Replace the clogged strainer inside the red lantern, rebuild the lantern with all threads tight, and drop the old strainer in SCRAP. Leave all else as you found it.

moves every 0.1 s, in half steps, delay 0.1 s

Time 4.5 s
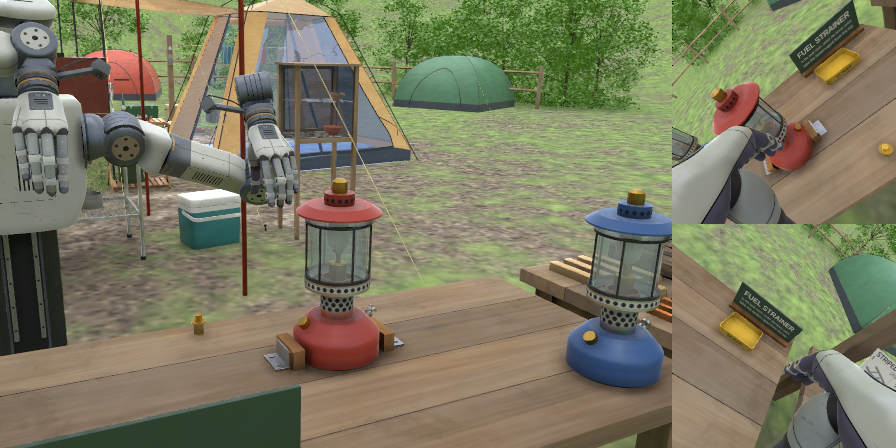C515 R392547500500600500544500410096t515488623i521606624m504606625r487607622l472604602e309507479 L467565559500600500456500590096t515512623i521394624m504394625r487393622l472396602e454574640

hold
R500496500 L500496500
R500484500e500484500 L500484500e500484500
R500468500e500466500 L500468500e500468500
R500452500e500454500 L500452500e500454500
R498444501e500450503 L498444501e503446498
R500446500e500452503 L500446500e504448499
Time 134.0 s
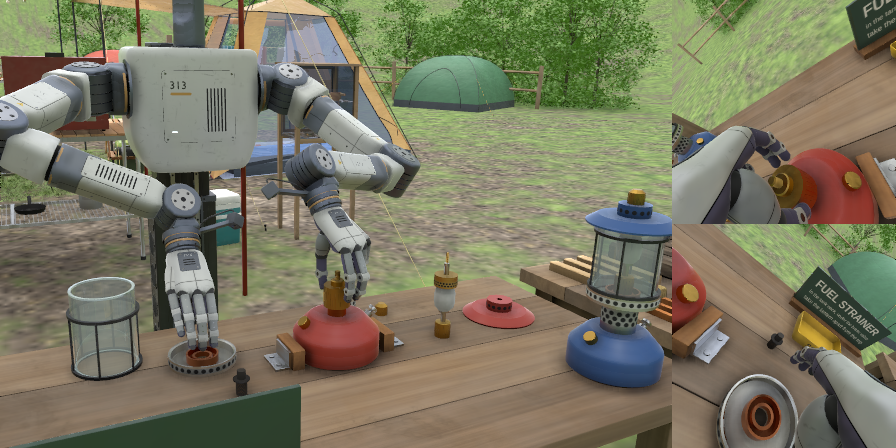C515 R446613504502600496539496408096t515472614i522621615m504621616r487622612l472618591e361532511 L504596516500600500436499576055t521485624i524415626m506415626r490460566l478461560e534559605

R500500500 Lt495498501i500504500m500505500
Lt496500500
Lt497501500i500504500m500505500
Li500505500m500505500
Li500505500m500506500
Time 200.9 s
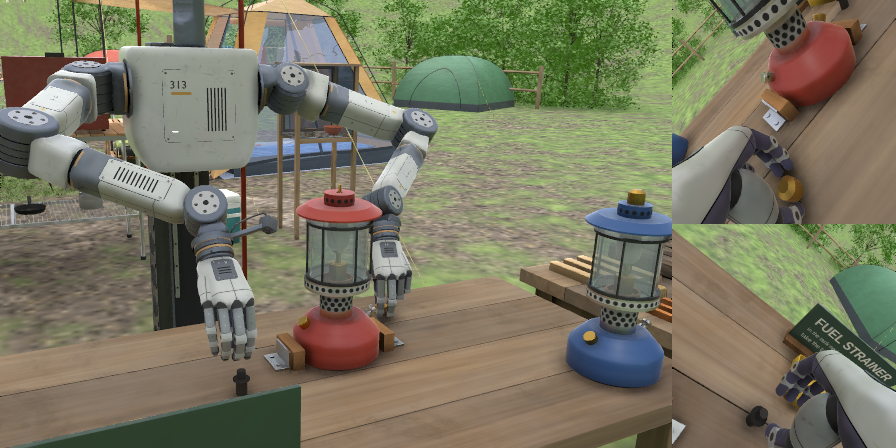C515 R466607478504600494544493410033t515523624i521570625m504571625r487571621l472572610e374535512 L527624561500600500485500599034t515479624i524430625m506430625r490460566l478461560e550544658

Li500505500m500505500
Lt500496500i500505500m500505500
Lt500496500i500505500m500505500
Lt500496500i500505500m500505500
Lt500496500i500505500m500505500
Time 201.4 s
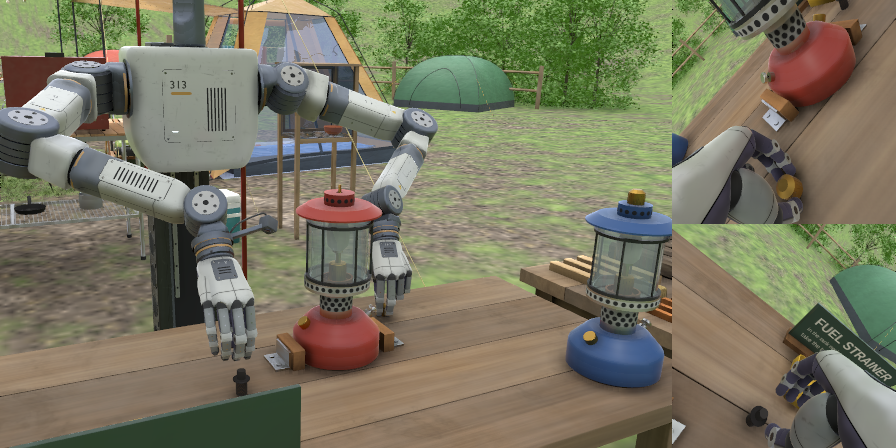C515 R466607478504600494544493410033t515523624i521570625m504571625r487571621l472572610e374535512 L527623561500600500485500599021t515474624i524438625m506437625r490460566l478461560e550544658

Lt500501500i500505500m501500500
Lt500495499i499502499m500502499
Lt501486496i499504498m500505497r500500498l501500498
Lt502479494i499507497m499508496r500500497
Lt502485496i499506498m500507497r500500497l501500497
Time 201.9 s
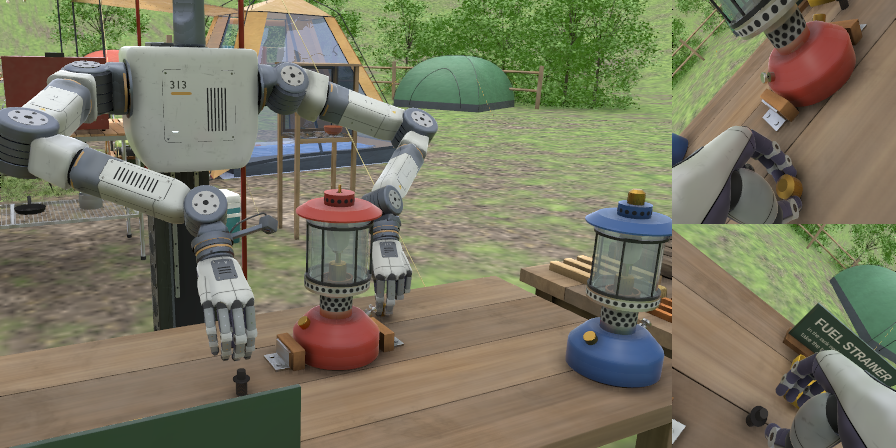C515 R466607478504600494544493410033t515523624i521570625m504571625r487571621l472572610e374535512 L527624561500600500485500599018t515472624i524440625m506439625r490460564l479460558e550544658

Li499507497m500508497r500500497
Lt501485496r500500497l500500498
Li498508498r500500497l500500498
Lt501484496r500500497l500500498
Lr500499497l500499498
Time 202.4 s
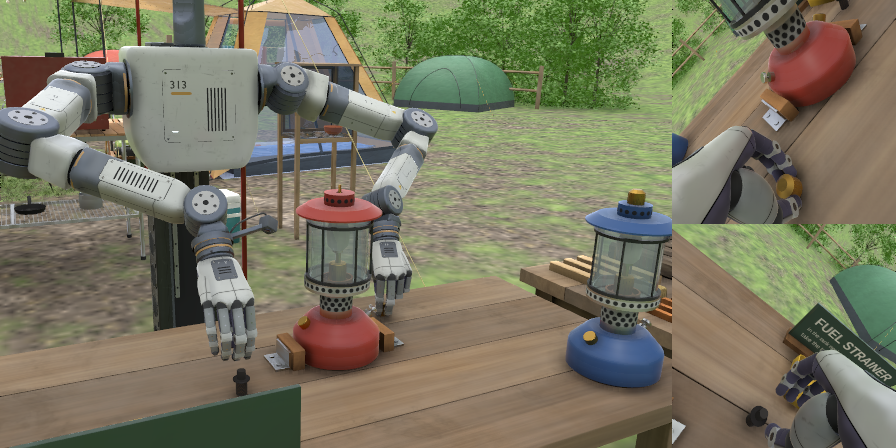C515 R466607478504600494544493410033t515523624i521570625m504571625r487571621l472572610e374535512 L527624561500600500485500599017t515472624i524440625m507439625r490460560l479460555e550544658

L500498500t501483495i499508497m499509497l500499498
L499490498r500499498l500499498
L499478498t502482495m499509496l500499498
L497456492i498508497r499499499
L495434489500498500500t502481494r499499499l500499499
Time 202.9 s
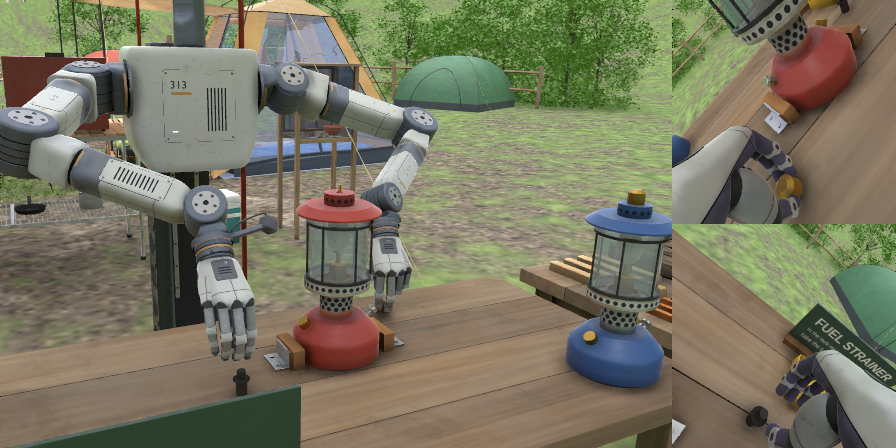C515 R466607478504600494544493410033t515523624i521570625m504571625r487571621l472572610e374535512 L527619561500600500485500599017t515472624i524441625m506439625r490459557l478459552e550542658

L489406478
L485384472500496500500t502480494i499509497m500509496r500499499
L483374466500496500500i499510497m500510496
L481368464500496500500
L481366464501496502500e509478454
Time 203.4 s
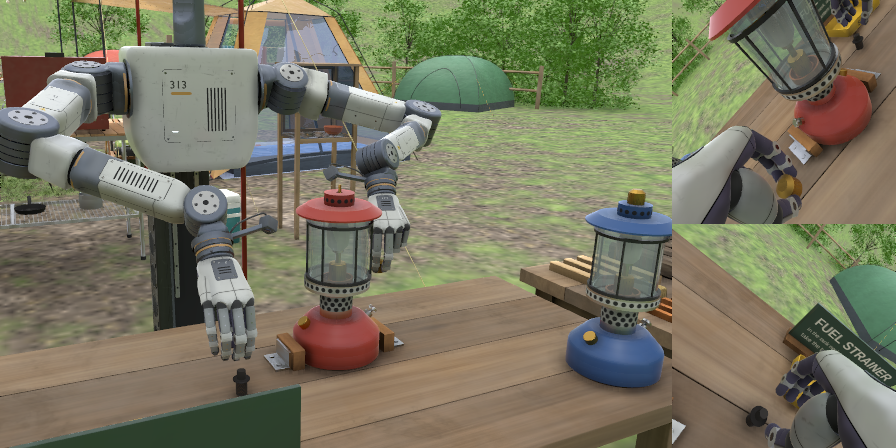C515 R466607478503600494544493410033t515523624i521570625m504571625r487571621l472572610e374535512 L523591554500600499482501598017t515472624i524441625m506439625r490457556l478458551e552537654

L481366464501496502500e510476449
L481366464500496500500e507476438
L479368461500494500500e505478428
L473376448502492499500e500480404
L465388431500492500500e490478384
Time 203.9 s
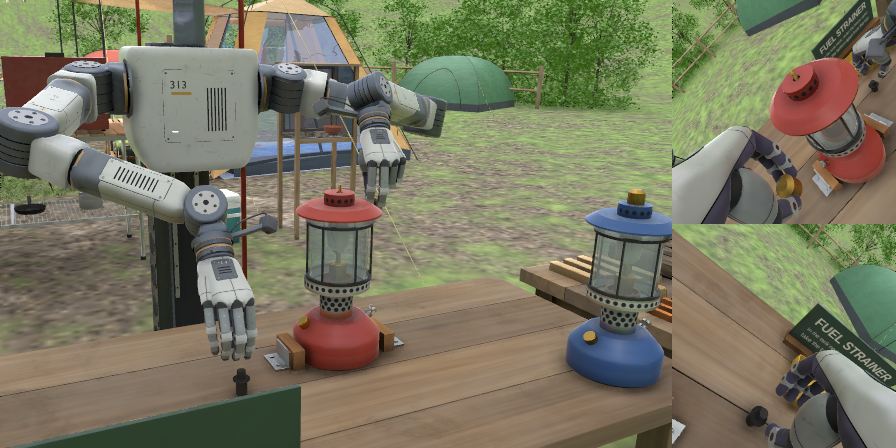C515 R466607478503600494544493410033t515523624i521570625m504571625r487571621l472572610e374535512 L519561545500600499478501597017t515472624i524441625m506439625r490457556l478458551e554532642

L454412410500490500500e475478360
L447436395500486500500e463478356
L446460398502486499500e455480370
L453476411500488500500e455482397
L470498441
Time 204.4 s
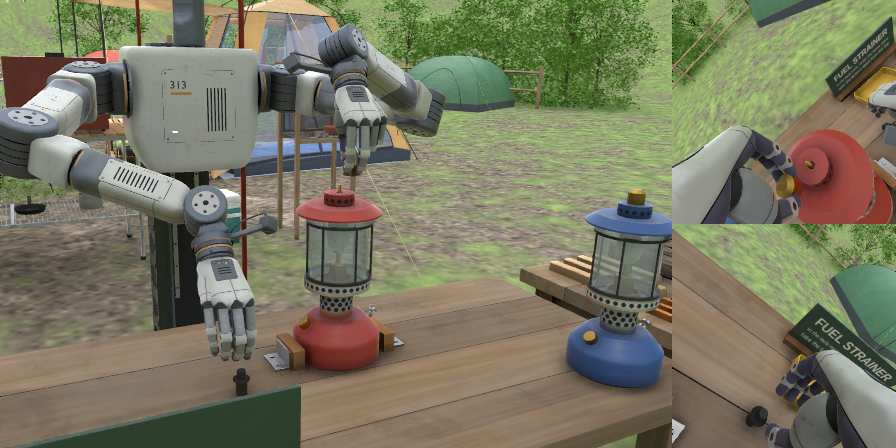C515 R466607478504600494544493410033t515523624i521570625m504571625r487571621l472572610e374535512 L506542520500600500467500594017t515472624i524441625m506439625r490457556l478458551e545526605

L485514469499496498500
L495514489
hold
L500502500498500501500
hold
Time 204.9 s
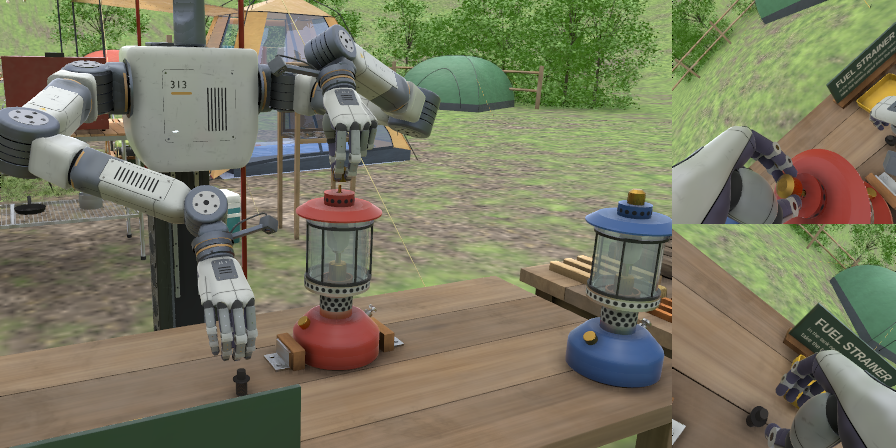C515 R466607478503600494544493410033t515523624i521570625m504571625r487571621l472572610e374535512 L504544516501600500465500594017t515472624i524441625m506439625r490457556l478458551e543526601

hold
hold
L500504503
L498508504
L500510503
L500510500
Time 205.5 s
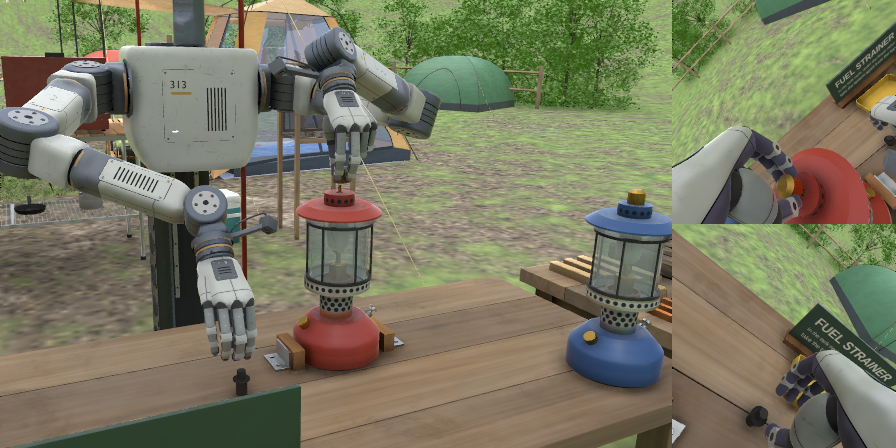C515 R466607478504600494544493410033t515523624i521570625m504571625r487571621l472572610e374535512 L504546516500600500465500594017t515472624i524441625m506439625r490457556l478458551e543527602

L500510500
L500510500
L500510500
L500510500
L501510502
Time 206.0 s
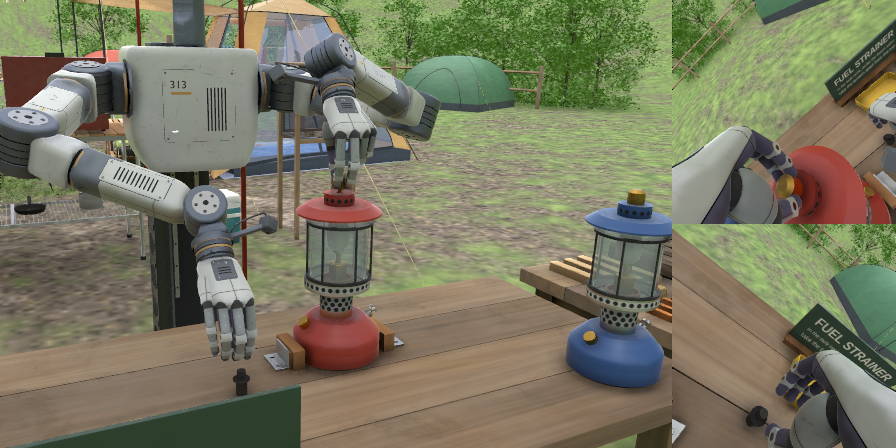C515 R466607478504600494544493410033t515523624i521570625m504571625r487571621l472572610e374535512 L504548516500600500465500594017t515472624i524441625m506439625r490457556l478458551e543529602

L501508502
L500506500
L500500500
hold
hold
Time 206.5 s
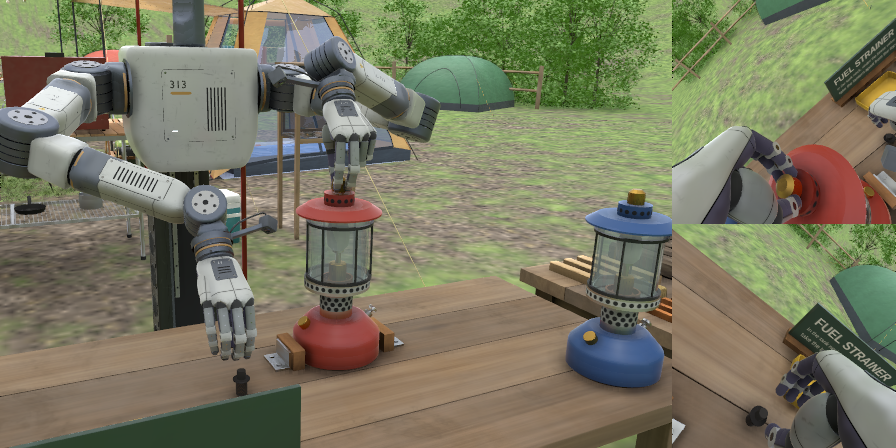C515 R466607478504600494544493410033t515523624i521570625m504571625r487571621l472572610e374535512 L504549516500600499465501594017t515472624i524441625m506439625r490457556l478458551e543529602

hold
hold
hold
L500500500500516500500
L500500500500532500500
L500500500500542500500
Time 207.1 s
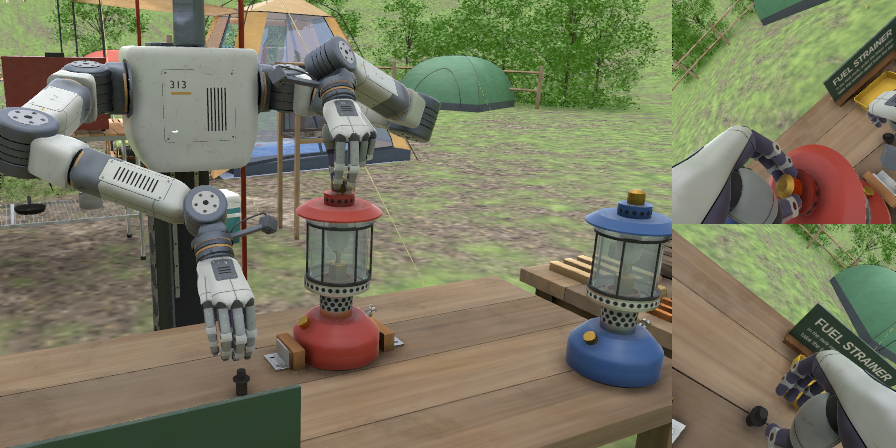C515 R466607478504600494544493410033t515523624i521570625m504571625r487571621l472572610e374535512 L504549516500600499472501596017t515472624i524441625m506439625r490457556l478458551e544529604

L500500500500544500500
L500500500500542500500
L500500500500542500500
L500500500500542500500
L500500500500540500500
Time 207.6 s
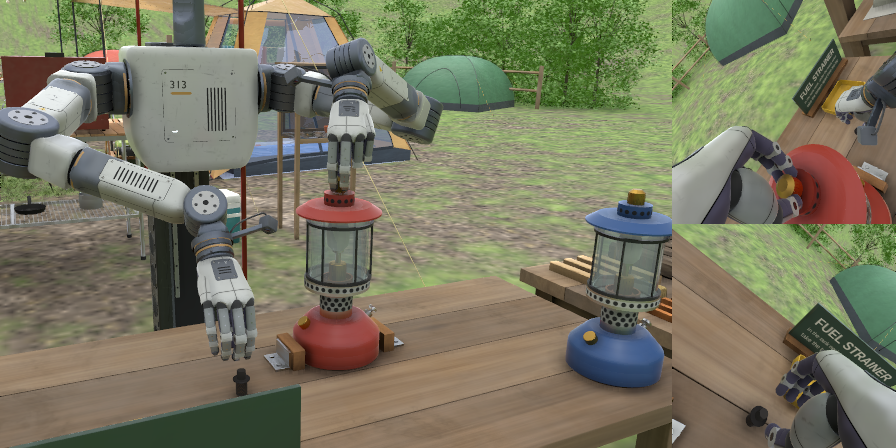C515 R466607478504600494544493410033t515523624i521570625m504571625r487571621l472572610e374535512 L504549516500600500509500600017t516472624i524441625m506439625r490457556l478458551e546531607

L500500500500526500500
hold
Lt500480494i497510496
hold
hold
Lt500489497i500505498m500505498
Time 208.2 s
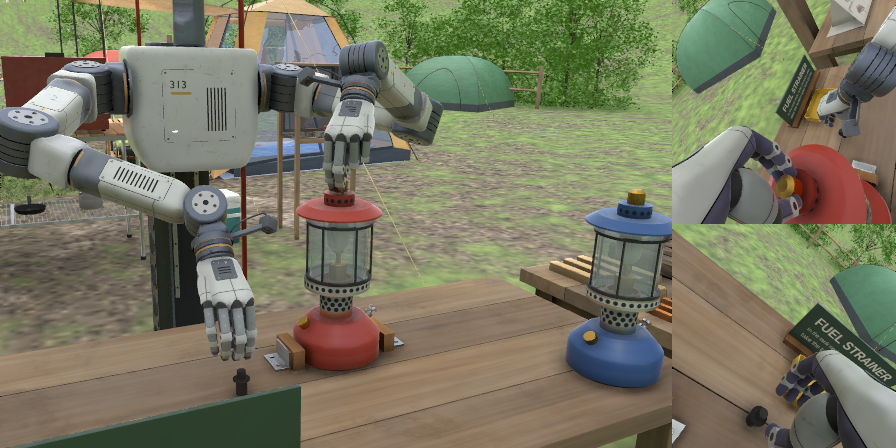C515 R466607478504600494544493410033t515523624i521570625m504571625r487571621l472572610e374535512 L504549516500600499524500597017t515472624i523441625m506440625r490457556l478458551e546531608

Lt501500500i501500500m500501500
Lt500502500i500498500m500498500
L502502496t500504500i500496500m500496500
L508504477501496502500t500509500i500487500m500488500r500501502l500501501
L514506455501492502500t500513500i500484500m500486500r500503503l501502505
L507506445501490502500t499511499i500489500r500502506l500501503
L497504451500490500500i500496500r500501504l501502503
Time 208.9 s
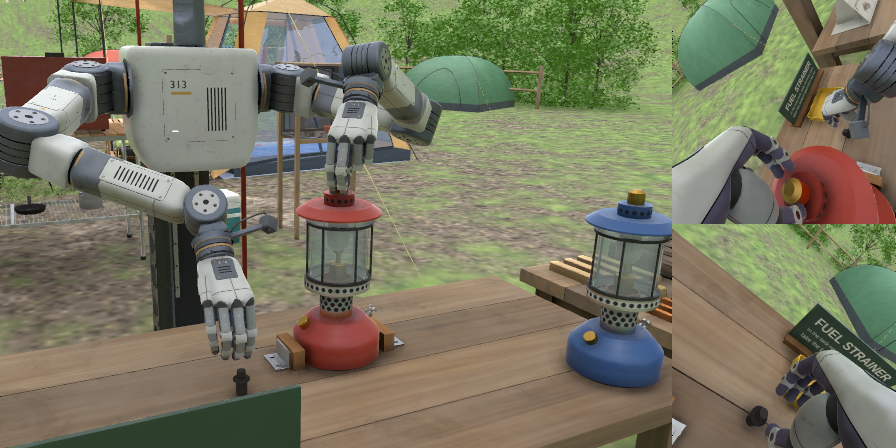C515 R466607478503600494544493410033t515523624i521570625m504571625r487571621l472572610e374535512 L506550511500600500520500598048t515488625i524425625m506426626r490460559l478460554e543531603

L481500467500490500500m500499500l501502503
L468498483500490500500t503494500r500500502
L462498505500490500500t507493501r500500502
L462498522500490500500t512493501r500500502l500500502e505496506
L475498538500488500500t518494502r500500502
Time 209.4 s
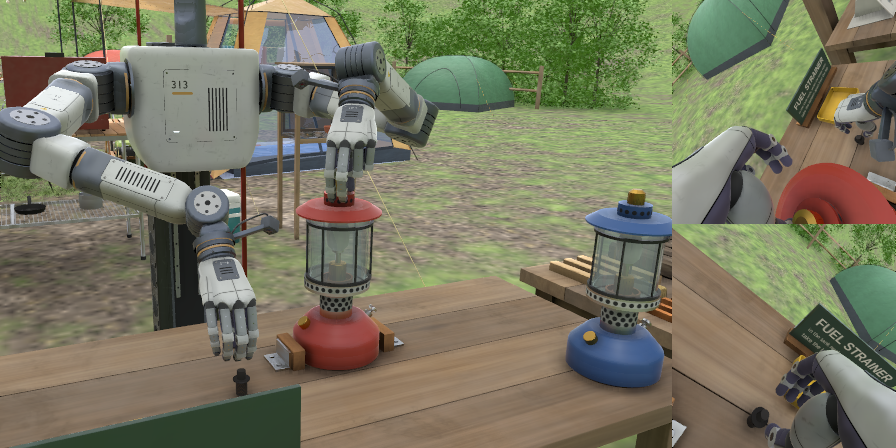C515 R467607478503600494544493410033t515523624i521570625m504571625r487571621l472572610e374535512 L503550506500600501512499599049t500487622i524424626m506423625r490460563l479462558e541530599

L489500543500488500500t522498503r500500502
L500500534500488500500t527504503
L508498519500488500500t527505503
L516500491500486500500t523498500
L521502470500486500500
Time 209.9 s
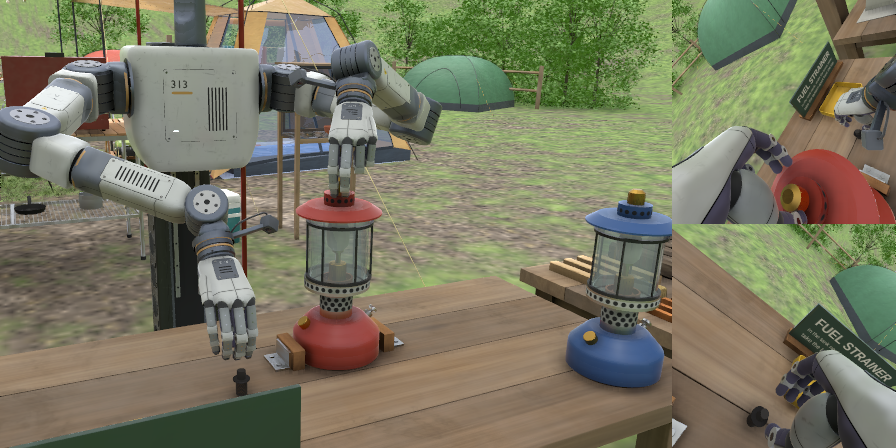C515 R466607479504600493544493410033t515523624i521570625m504571625r487571621l472572610e374535512 L505549513500600500504500600050t522488625i524424626m506423625r490460565l479462559e544530604

L509502461500488500500t507494499
L496500461500488500500t500489500
L483502473499488498500t495483501
L478504486499490498500t492483501
L479504512500490500500t492491500
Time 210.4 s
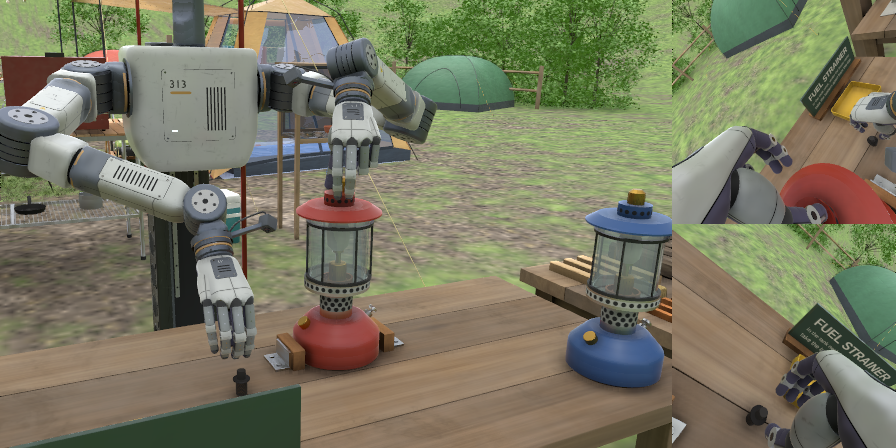C515 R466607478504600494544493410033t515523624i521570625m504571625r487571621l472572610e374535512 L504550505500600501493499600046t532484624i524424626m506423625r490460565l479462559e541529598

L485498533498490501500t487499500
L500498542500490500500t490503501
L515498534500490500500t491503501
L531502515500490500500t492502500
L539502499500490500500t490501499
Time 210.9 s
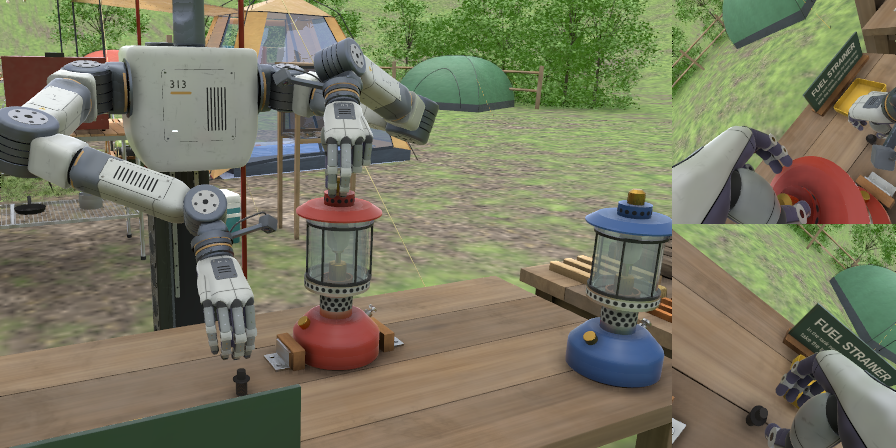C515 R466607478504600494544493410033t515523624i521570625m504571625r487571621l472572610e374535512 L503549512500600500486500599043t521482625i524424626m506423625r490460565l479462559e543530601

L538502480500490500500t490499499
L527502466500490500500t491494499e492488481
L505502459500490500500t496492499
L484500464500490500500t500492500
L468498483500490500500t503494500
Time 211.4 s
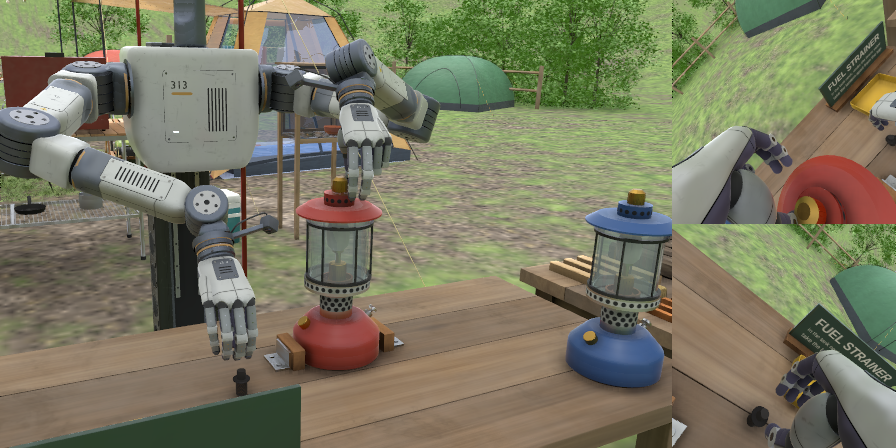C515 R467607478503600494544493410033t515523624i521570625m504571625r487571621l472572610e374535512 L509550507499600500476500597045t507484623i524424626m506423625r490460565l479462559e541528599

L461498504500490500500t507497501
L466500525500490500500t510502501
L479502540500490500500t510509502
L504504544500490500500t507515502
L528506539502488499500t502517502
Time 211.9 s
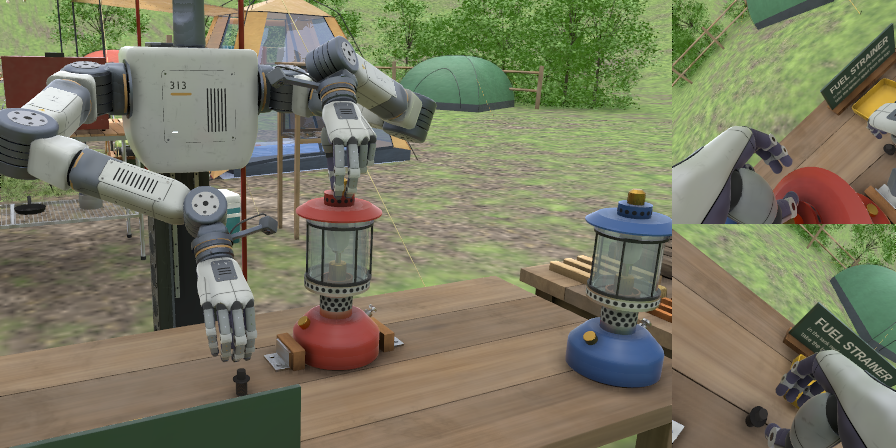C515 R466607478504600494544493410033t515523624i521570625m504571625r487571621l472572610e374535512 L502549509499600500468500595033t519472623i524424626m506423625r490460565l479462559e541529599

L544502517500488500500t498513501
L548502495500490500500t494508501
L536502474500490500500t492501500
L518502463500490500500t493494500
L492500461500490500500t496490500
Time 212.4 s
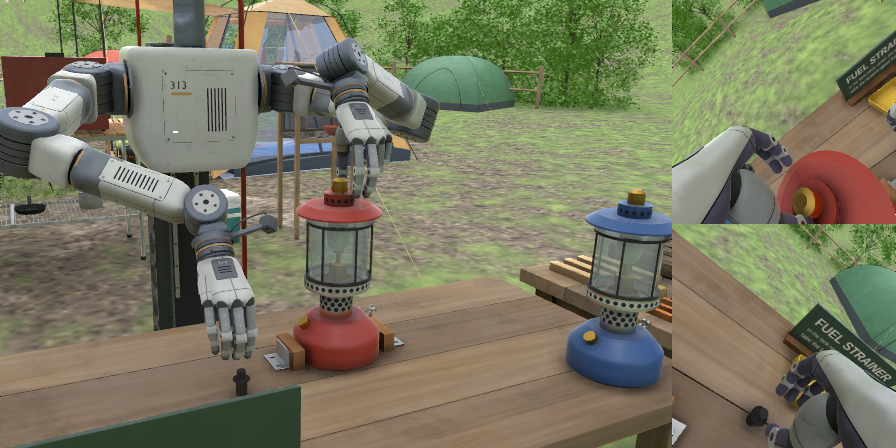C515 R467607478503600494544493410033t515523624i521570625m504571625r487571621l472572610e374535512 L511550510499600500459500591056t514495625i524424626m506423625r490460565l479462559e542529600

L473500470500490500500t501488500
L459500490500490500500t507489500
L455502510500490500500t512494500
L468502531500490500500t513503501
L487504544502490499500t509510502e512498516
